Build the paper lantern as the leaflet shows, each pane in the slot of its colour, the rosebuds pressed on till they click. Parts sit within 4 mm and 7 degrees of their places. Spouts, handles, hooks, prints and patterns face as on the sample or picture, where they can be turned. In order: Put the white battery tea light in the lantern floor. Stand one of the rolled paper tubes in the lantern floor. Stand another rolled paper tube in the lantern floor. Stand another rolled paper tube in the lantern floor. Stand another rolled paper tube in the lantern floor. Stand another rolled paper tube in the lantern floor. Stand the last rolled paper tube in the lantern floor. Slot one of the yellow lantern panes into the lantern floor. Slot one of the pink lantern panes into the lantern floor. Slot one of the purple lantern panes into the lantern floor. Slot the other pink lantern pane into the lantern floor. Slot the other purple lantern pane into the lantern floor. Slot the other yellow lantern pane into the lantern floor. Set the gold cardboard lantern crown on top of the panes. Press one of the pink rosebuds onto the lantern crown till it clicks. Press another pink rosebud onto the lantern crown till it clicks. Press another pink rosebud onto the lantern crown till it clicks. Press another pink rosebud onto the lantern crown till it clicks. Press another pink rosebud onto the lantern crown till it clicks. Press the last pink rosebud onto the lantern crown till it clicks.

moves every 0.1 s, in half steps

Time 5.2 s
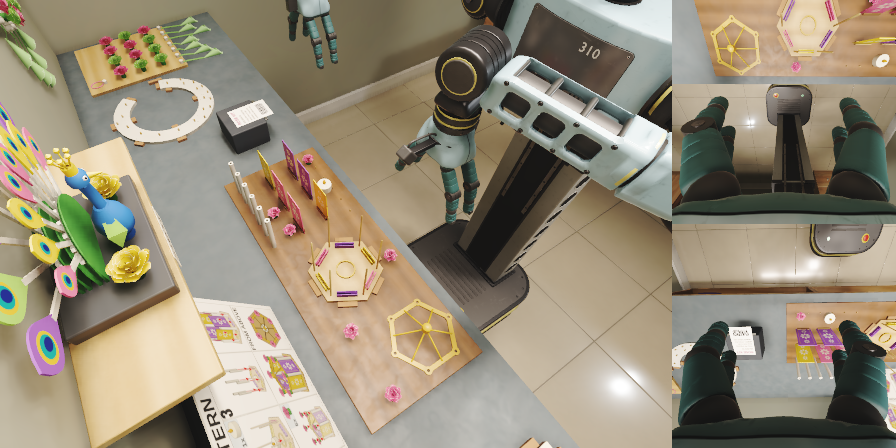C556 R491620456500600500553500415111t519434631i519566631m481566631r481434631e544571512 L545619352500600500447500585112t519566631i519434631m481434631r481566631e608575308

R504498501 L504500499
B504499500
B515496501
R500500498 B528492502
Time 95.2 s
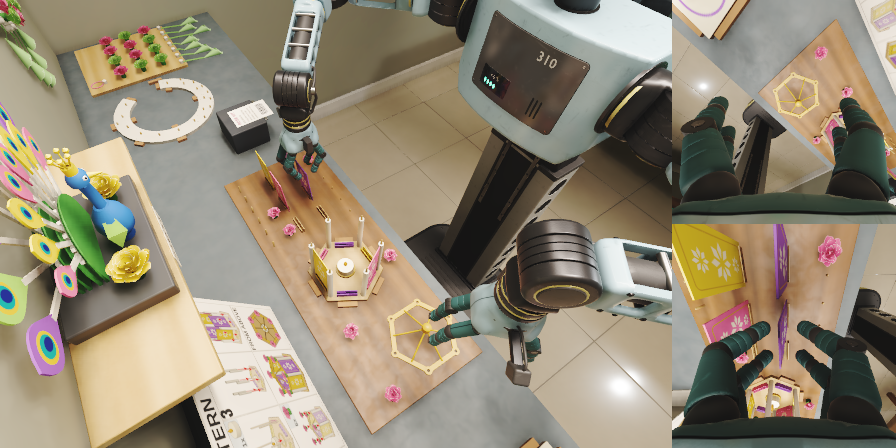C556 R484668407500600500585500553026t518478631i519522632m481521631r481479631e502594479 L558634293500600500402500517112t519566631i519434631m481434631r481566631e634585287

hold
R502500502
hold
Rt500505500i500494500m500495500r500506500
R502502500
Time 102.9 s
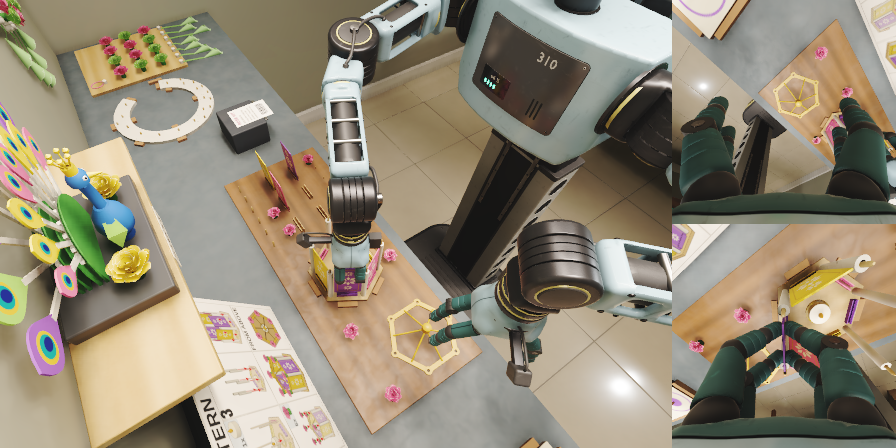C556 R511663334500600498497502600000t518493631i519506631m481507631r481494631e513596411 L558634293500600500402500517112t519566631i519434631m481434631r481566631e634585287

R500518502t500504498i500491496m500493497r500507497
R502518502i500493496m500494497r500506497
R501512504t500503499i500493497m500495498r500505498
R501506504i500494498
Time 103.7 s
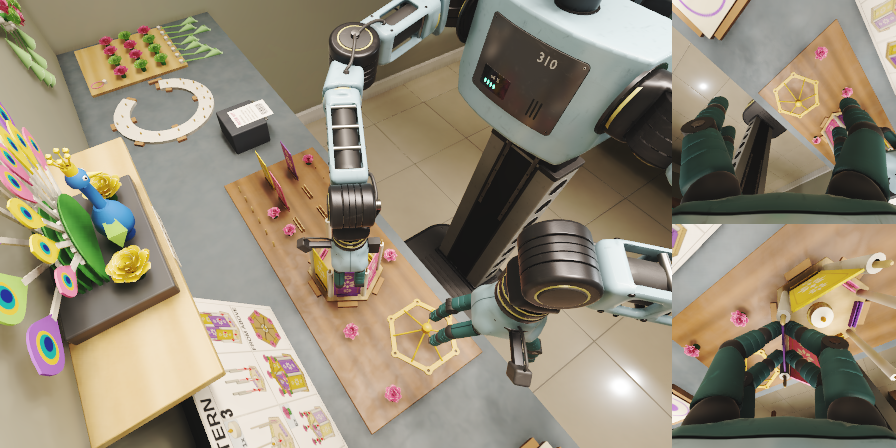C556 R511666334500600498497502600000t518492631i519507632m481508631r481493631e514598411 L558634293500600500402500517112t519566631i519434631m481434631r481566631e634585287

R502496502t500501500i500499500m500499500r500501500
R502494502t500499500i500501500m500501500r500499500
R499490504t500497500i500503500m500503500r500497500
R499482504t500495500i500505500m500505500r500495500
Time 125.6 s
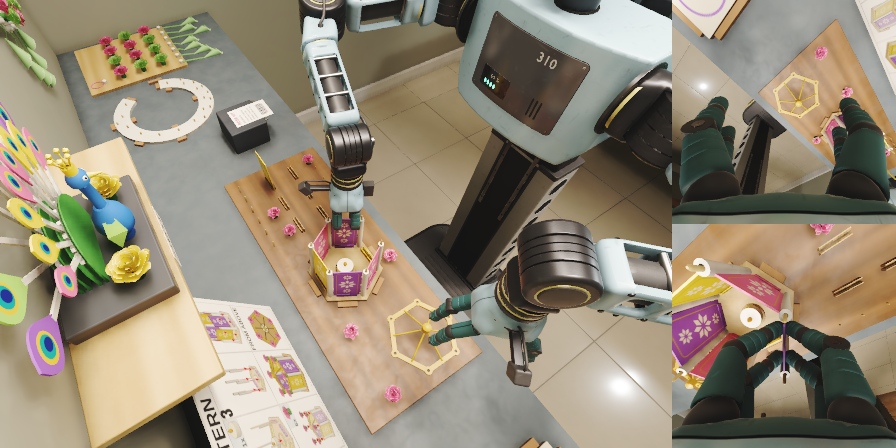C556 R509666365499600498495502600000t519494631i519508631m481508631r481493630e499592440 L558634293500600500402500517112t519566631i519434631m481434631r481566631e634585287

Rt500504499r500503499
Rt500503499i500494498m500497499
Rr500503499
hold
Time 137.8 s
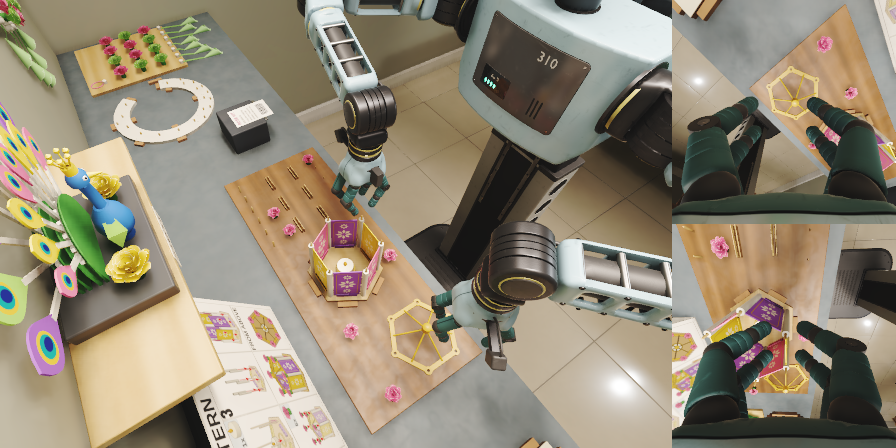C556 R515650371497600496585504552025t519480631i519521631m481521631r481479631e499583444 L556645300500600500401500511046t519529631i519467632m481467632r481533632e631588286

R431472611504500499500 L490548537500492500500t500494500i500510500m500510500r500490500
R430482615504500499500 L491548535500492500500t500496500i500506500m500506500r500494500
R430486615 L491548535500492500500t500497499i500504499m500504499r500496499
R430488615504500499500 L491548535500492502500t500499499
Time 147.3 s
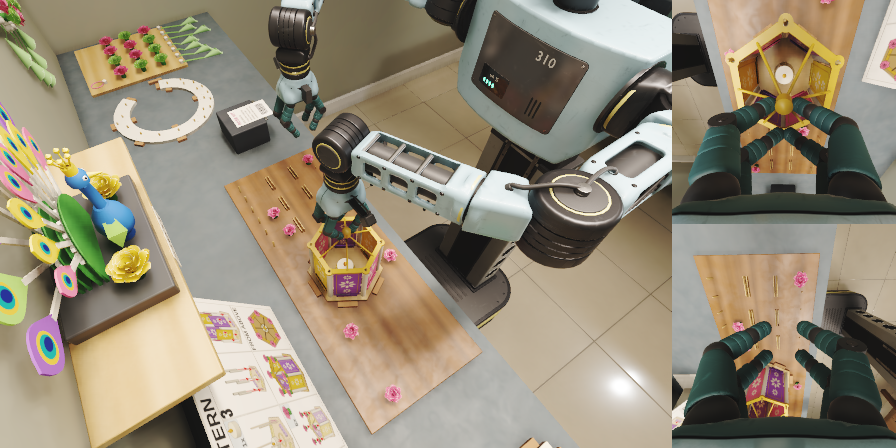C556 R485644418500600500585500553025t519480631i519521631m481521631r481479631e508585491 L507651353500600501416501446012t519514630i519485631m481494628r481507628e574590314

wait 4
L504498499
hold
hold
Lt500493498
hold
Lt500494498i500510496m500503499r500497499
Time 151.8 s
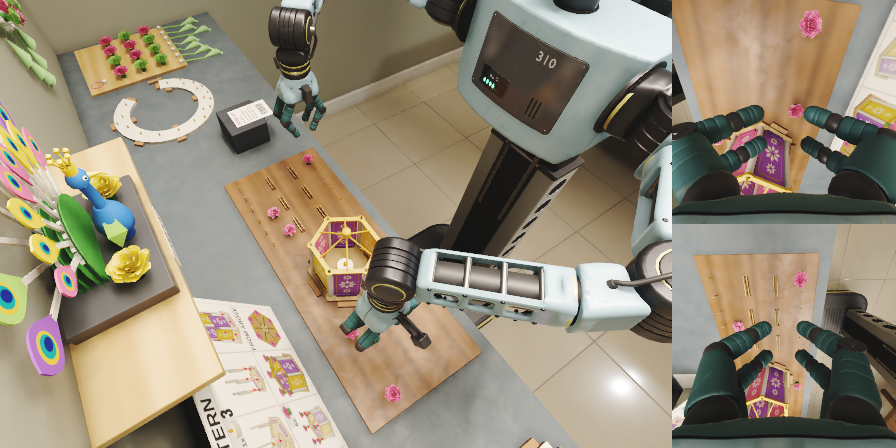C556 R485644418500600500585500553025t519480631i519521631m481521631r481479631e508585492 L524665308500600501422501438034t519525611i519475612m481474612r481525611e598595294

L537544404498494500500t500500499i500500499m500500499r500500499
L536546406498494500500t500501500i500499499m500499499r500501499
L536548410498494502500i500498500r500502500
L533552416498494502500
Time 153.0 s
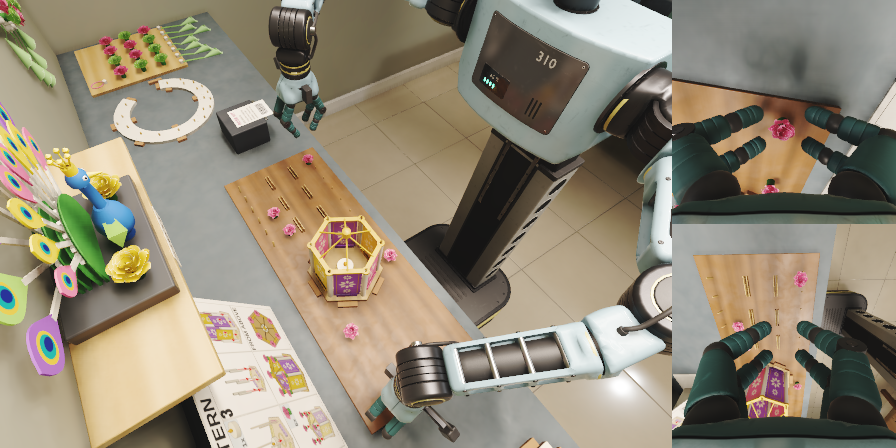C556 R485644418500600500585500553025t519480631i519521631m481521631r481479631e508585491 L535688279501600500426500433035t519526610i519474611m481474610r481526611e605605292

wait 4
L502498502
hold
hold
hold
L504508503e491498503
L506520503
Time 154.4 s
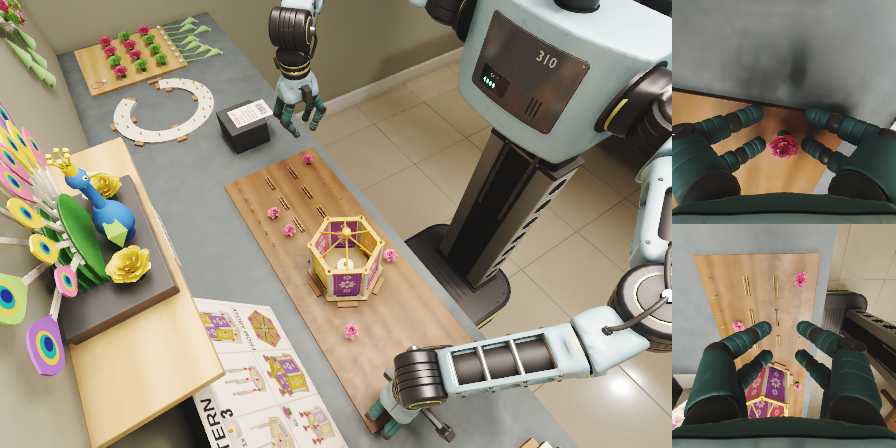C556 R485644418500600500585500553025t519480631i519521631m481521631r481479631e508584491 L535695279501600500426500433035t519526610i519474611m481474610r481526611e603607293

hold
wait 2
L502502500
Lt500496499i500503499m500504499r500496499
hold
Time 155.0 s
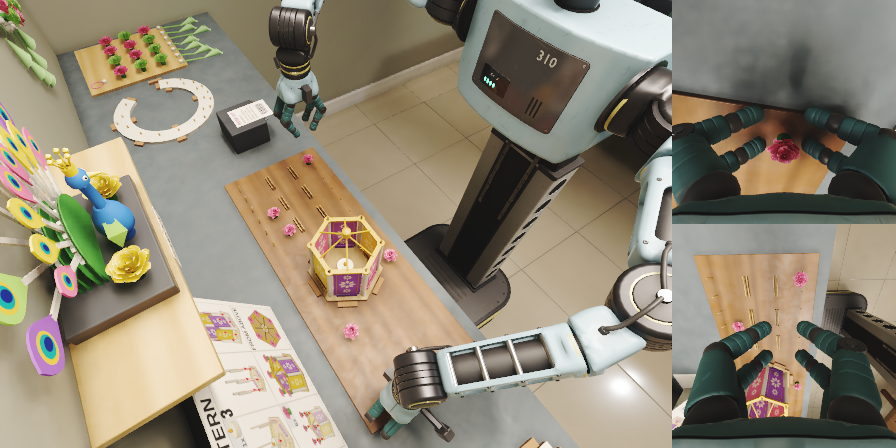C556 R485644418500600500585500553025t519480631i519521631m481521631r481479631e508584491 L535696279500600500426500433034t519525610i519474610m481474610r481526610e603608294

hold
Lt500494499i500504499m500506499r500495499
Li500506500r500494500
Lt500495500i500505500m500505500
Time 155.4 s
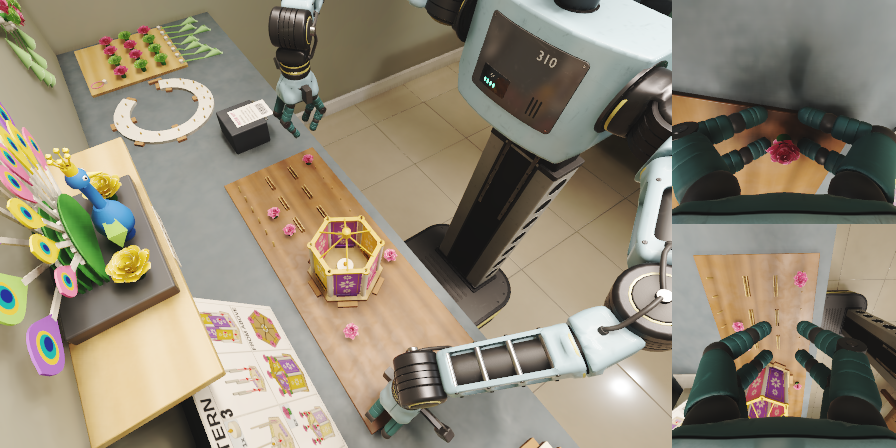C556 R485644418500600500585500553025t519480631i519521631m481521631r481479631e508584491 L535696279500600500426500433023t519519609i519479609m481480609r481520609e603608294

Lt500495500i500505500m500505500r500495500
Lt500495500i500505500m500505500r500495500
Lt500495500i500505500m500505500r500495500
Lt500495500i500505500m500505500r500495500
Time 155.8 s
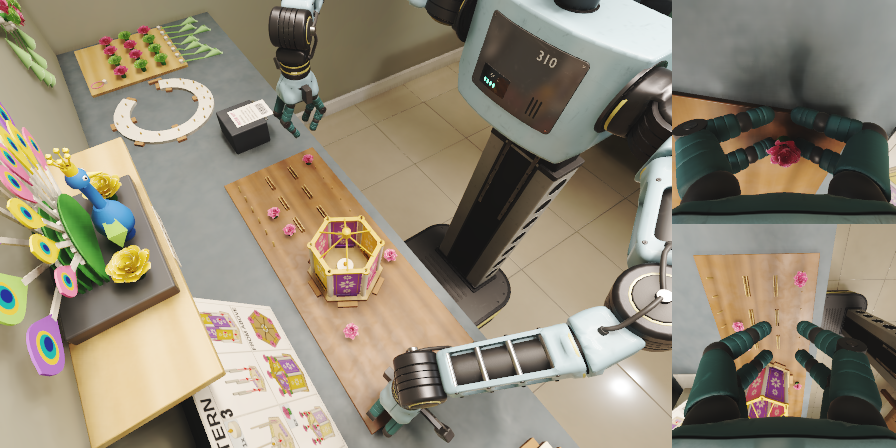C556 R485644418500600500585500553025t519480631i519521631m481521631r481479631e508584491 L535696279500600500426500433012t519513609i519485609m481485609r481515609e603608294

Lt500495500i500505500m500500499r500500499
Lt500495500i500505500m500499499r500500499
Lt500495500i500505500
Lt500496500i500505500
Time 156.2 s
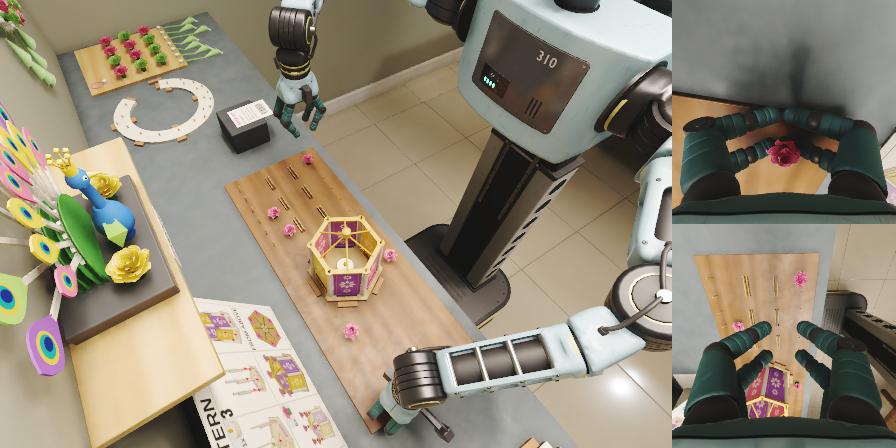C556 R485644418500600500585500553025t519480631i519521631m481521631r481479631e508584491 L535696279500600500426500433000t519507609i519490609m481485609r481515609e603608294

Li500505500
Lt500500499i500501499m500502499r500498499
L502498500t500499499i500502498m500503499r500497499
L502490500
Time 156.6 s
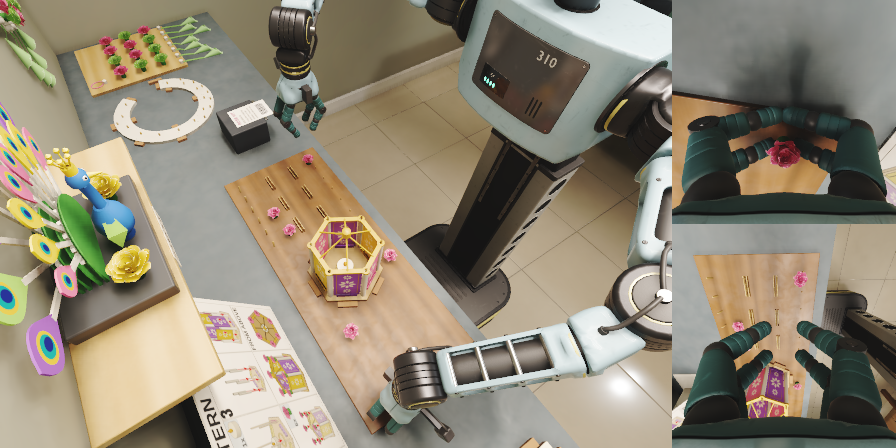C556 R485644418500600500585500553025t519480631i519521631m481521631r481479631e508584491 L535696279500600500426500433000t519505609i519492609m481485609r481514609e603608294

L501478504t500498499m500503499r500497499
L500466516500498500500
L495456534500496500500
L489442559500494502500
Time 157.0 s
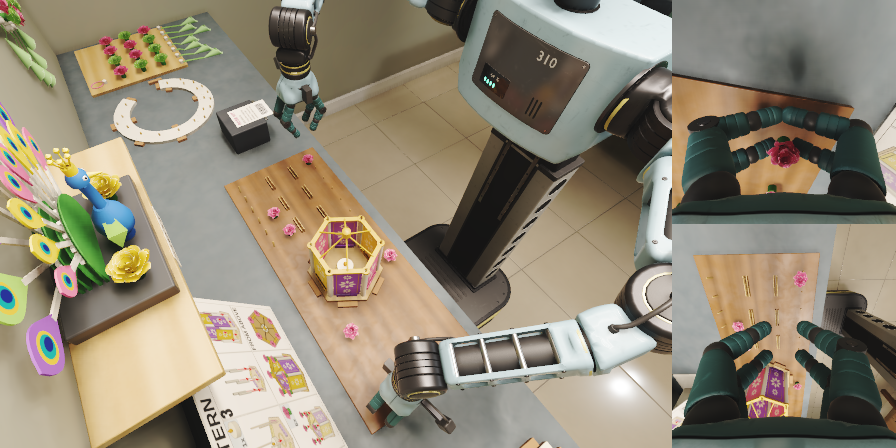C556 R485644418500600500585500553025t519480631i519521631m481521631r481479631e508584491 L534690283500600499427500432000t519505609i519492609m481486609r481514609e604605293

L484432580502492500500
L479426596502492500500
L480424604502490500500
L480424606500490500500
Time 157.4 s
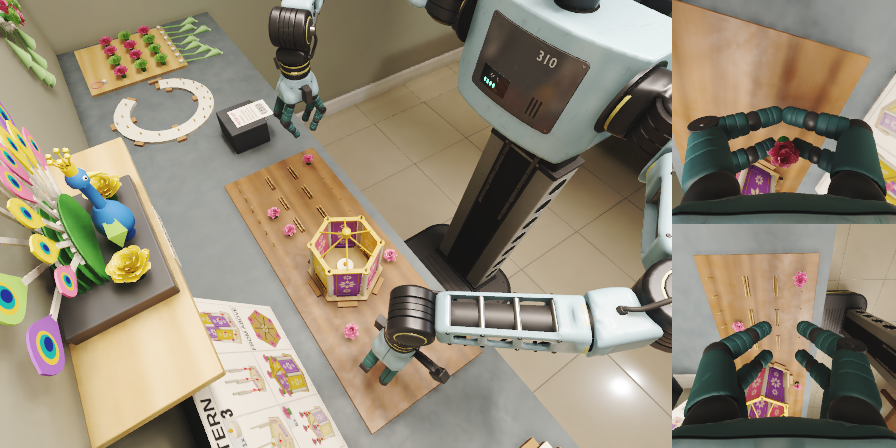C556 R485644418500600500585500553025t519480631i519521631m481521631r481479631e508584491 L530677299499600500430499428000t519505609i519492609m481486609r481514609e604600292

L480424606502490500500
L480426606502490498500
L480428604502490498500
L481434600502490498500t500499499e457468520
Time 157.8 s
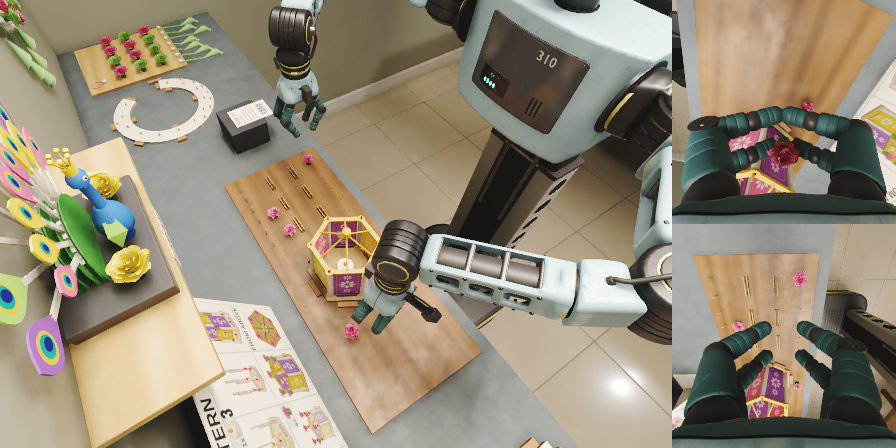C556 R485644418500600500585500553025t519480631i519521631m481521631r481479631e508584491 L526665317500600500435500424000t519505609i519492609m481486609r481514609e599596293

L482440592502492500500e456470522
L486454577500494500500e460480522
L491468559500494500500
L495490536
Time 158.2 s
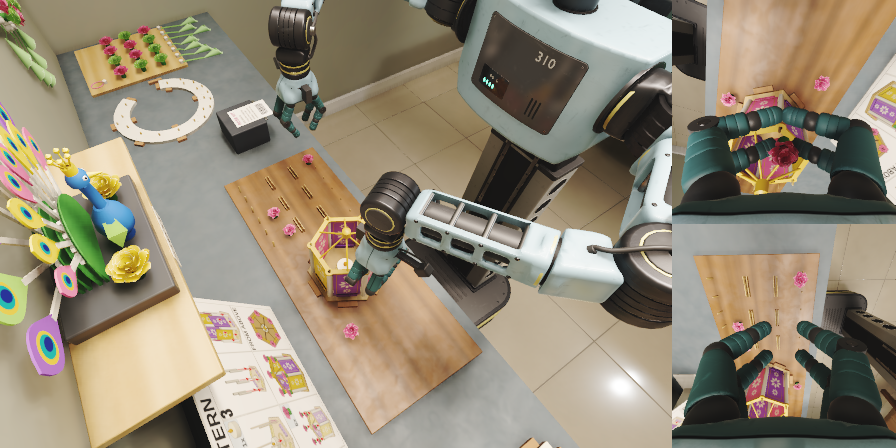C556 R485644418500600500585500553025t519480631i519521631m481521631r481479631e508585491 L523657330500600499438499421000t519505609i519492609m481486609r481514609e593592297

L497506518502498500500
L501512504
hold
Li500501498
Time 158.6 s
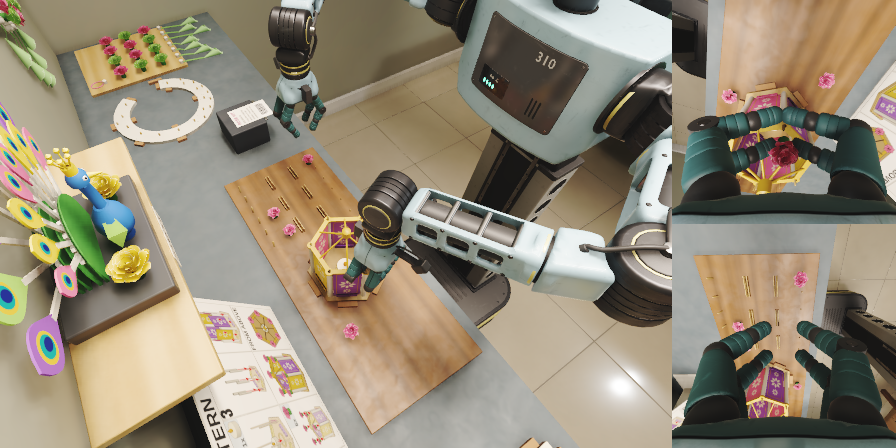C556 R485644418500600500585500553025t519480631i519521631m481521631r481479631e508585491 L523659331500600500439500421000t519505609i519492609m481486609r481514609e591592297

hold
Lt500500499
hold
hold
Lt500499500
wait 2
L504508499491500495500
L504518499481500489500i500502499
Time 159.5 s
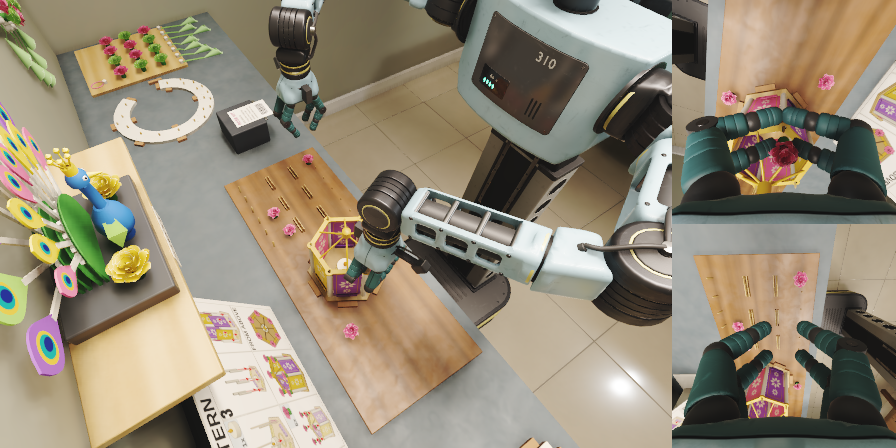C556 R485644418500600500585500553025t519480631i519521631m481521631r481479631e508585491 L523660331501600498439499421000t519505609i519492608m481486609r481513609e591592298

L504522501481500489500
L504522501487500494500t500498499
L502518500
L504514499
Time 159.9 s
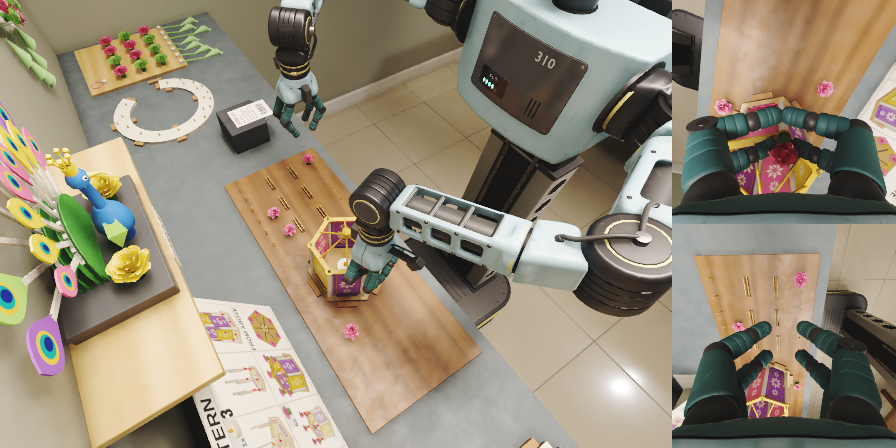C556 R484644418500600500585500553025t519480631i519521631m481521631r481479631e508585491 L523663331505599490439496421000t519505608i519492608m481487609r481513609e587593301

L504508499
Lt500500499i500502499
hold
L502500500
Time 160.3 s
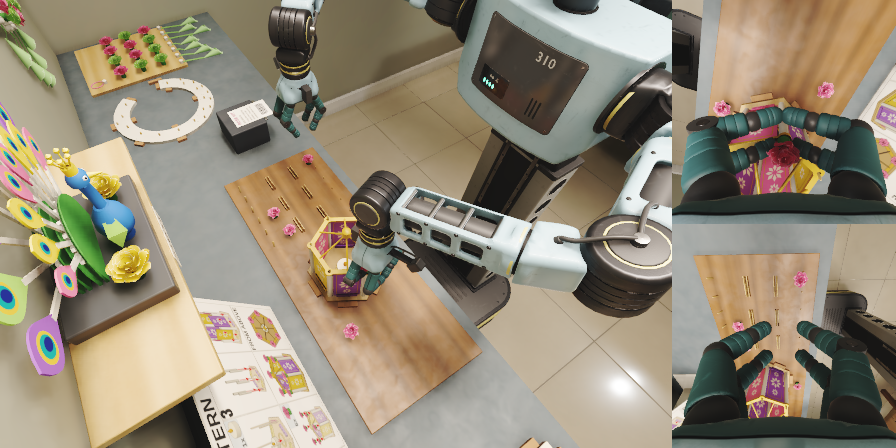C556 R485644418500600500585500553025t519480631i519521631m481521631r481479631e508585491 L524664331505599490439495421000t519505608i519492608m481486609r481514609e587593301

Lt500499500
hold
Lt500501500i500499500m500500499r500500499
Lt500510501i500492501m500495500r500505500
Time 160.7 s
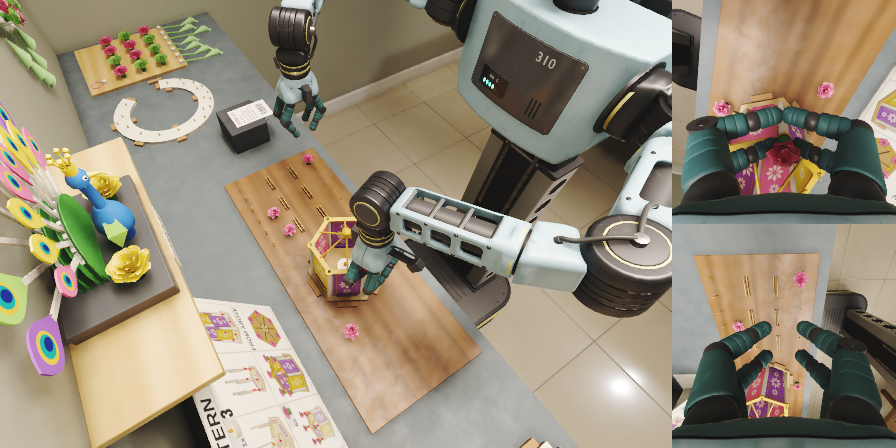C556 R485644418500600500585500553025t519480631i519521631m481521631r481479631e508585491 L524664331505599490439495421000t519506609i519491608m481486609r481515609e587593301

Lt500516502i500484502m500490501r500510501
Lt500518501i500484501m500489501r500510501
Lm500490501
Lm500492502
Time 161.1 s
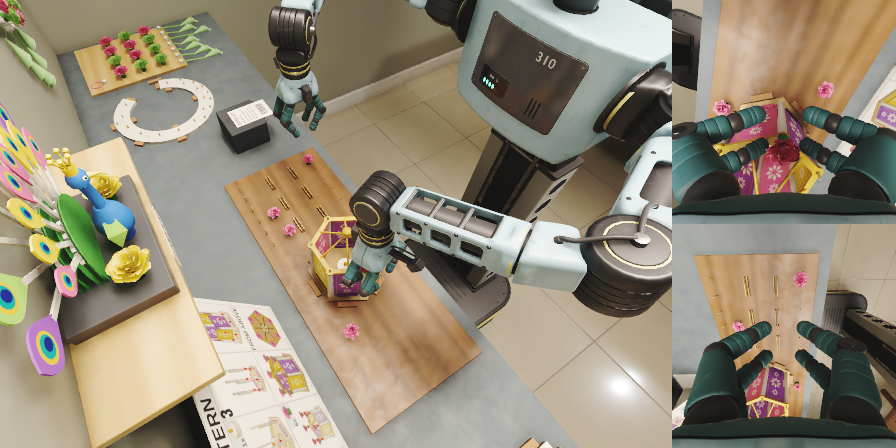C556 R485644418500600500585500553025t519480631i519521631m481521631r481479631e508585491 L524664331505599490439495421033t519525610i519476610m481476609r481524610e587593301

Li500498500m500493502
hold
L502496500
L502488500m500494502
L502474500
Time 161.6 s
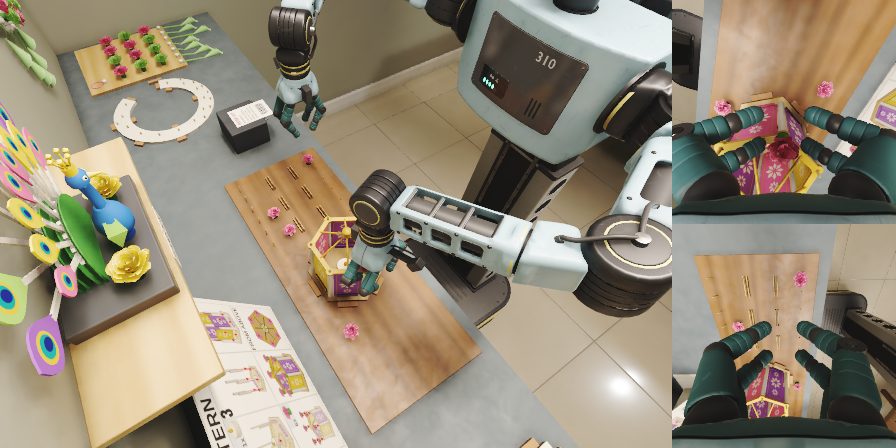C556 R485644418500600500585500553025t519480631i519521631m481521631r481479631e508585491 L523663331505599490439496421035t519526610i519475610m481474610r481525610e587593301

L504460499m500498500
L504456499m500500499
L504464501m500501499
L502476500
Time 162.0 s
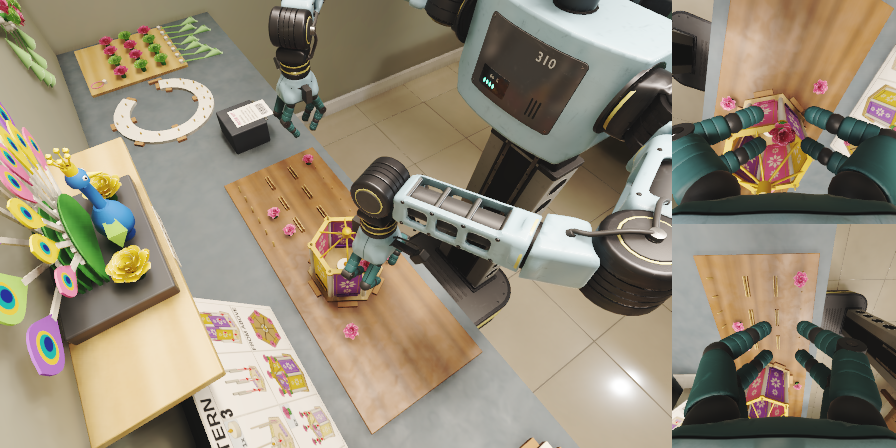C556 R485644418500600500585500553025t519480631i519521631m481521631r481479631e508585491 L524656331505599490439495421035t519526610i519475610m481474610r481525610e588590300

hold
hold
hold
L502502498502500500500t500496499i500504499m500504499r500496499
L502504498506500503500
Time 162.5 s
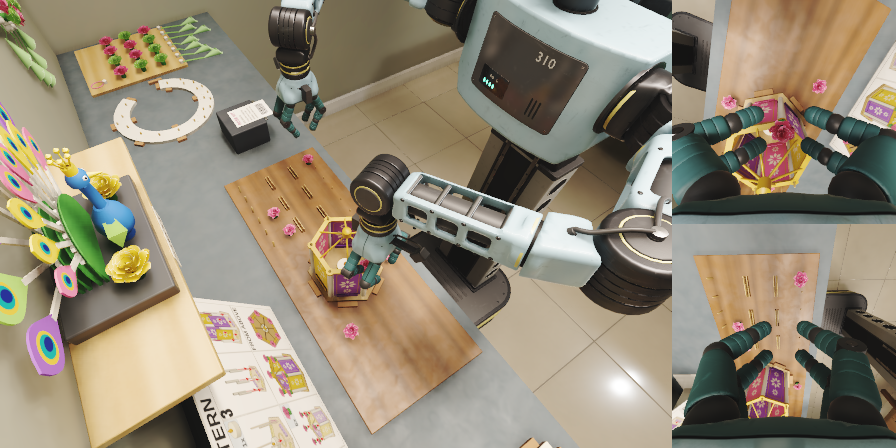C556 R485644418500600500585500553025t519480631i519521631m481521631r481479631e508585491 L523656331505599490439496421033t519525610i519475610m481475610r481525610e588590300

L502504500508500503500t500496499i500504499m500504499r500496499
L504504501508500503500t500495500i500505500m500505500r500495500
L504502501506500503500t500495500i500505500m500505500r500495500
L502502500506500503500t500495500i500505500m500505500r500495500
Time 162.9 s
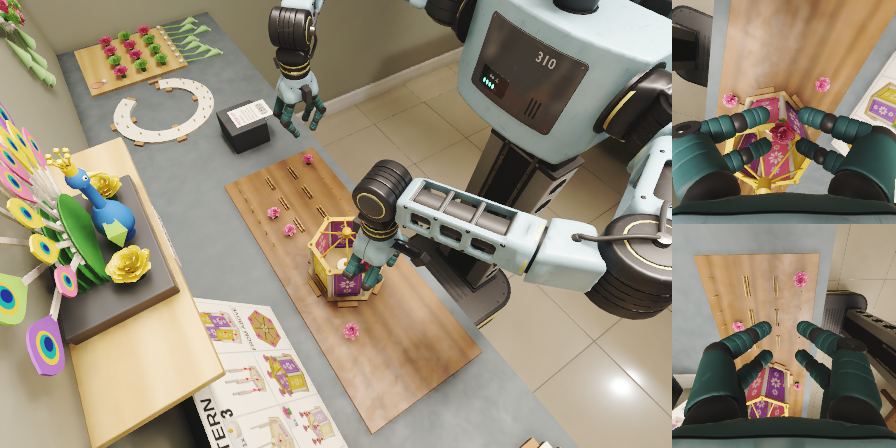C556 R485644418500600500585500553025t519480631i519521631m481521631r481479631e508585491 L524657331504600494439498421021t519519609i519481609m481481609r481519609e589591299

L502502500506500503500t500495500i500505500m500505500r500495500
L502502500506500503500t500495500i500505500m500505500r500495500
L502504498506500503500t500495500i500505500m500505500r500495500
Lt500495500i500505500m500505500r500495500
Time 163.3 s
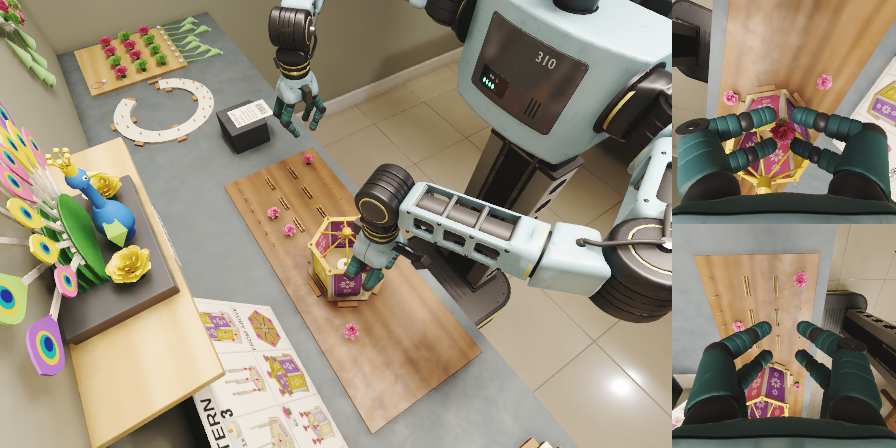C556 R485644418500600500585500553025t519480631i519521631m481521631r481479631e508585491 L523657331502600498439500421010t519513609i519486609m481486609r481513609e590592298

L504504499504500503500t500495500i500505500m500505500r500495500
L504506501504500503500t500495500i500505500m500505500r500495500
L504510501t500495500i500505500m500505500r500495500
L502514500i500505500m500505500r500495500
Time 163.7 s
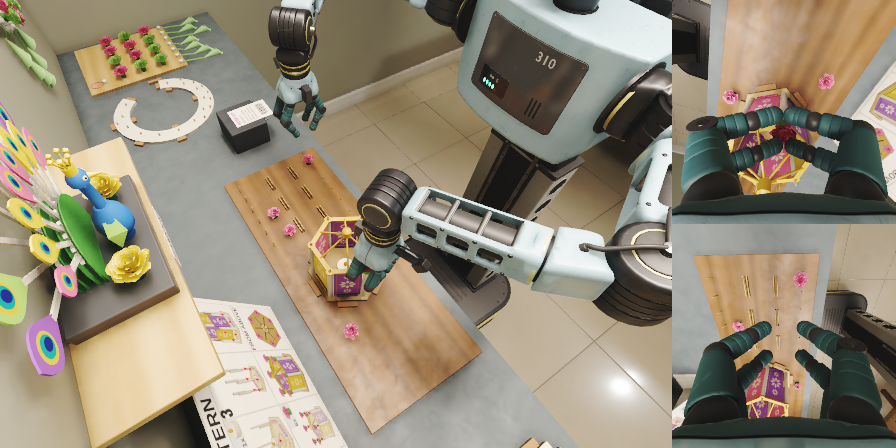C556 R485644418500600500585500553025t519480631i519521631m481521631r481479631e508585491 L523658331501600500439500421000t519506609i519492609m481492609r481508609e591592298

L502516500t500499499i500502499m500502499r500498499
L502520500t500498499i500503498m500502499r500497499
L502524498
L502526498t500498499
